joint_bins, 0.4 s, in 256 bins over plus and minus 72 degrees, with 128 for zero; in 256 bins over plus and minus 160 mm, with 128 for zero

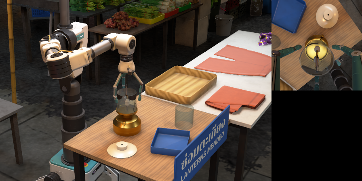R joints 102 53 -88 133 101 -94 -109, 450 -162 190, 0 0 -100, -99 -15 0, 120, tips 0 -66 200, 57 33 200, -58 33 200. Torso joints 326. Base. Camera 1296 -1847 1092, -39 82 -42, 90 43 0

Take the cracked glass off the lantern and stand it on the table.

128 128 128 128 128 128 128 146 128 134 128 122 125 128 134 125 128 128 128 128 128
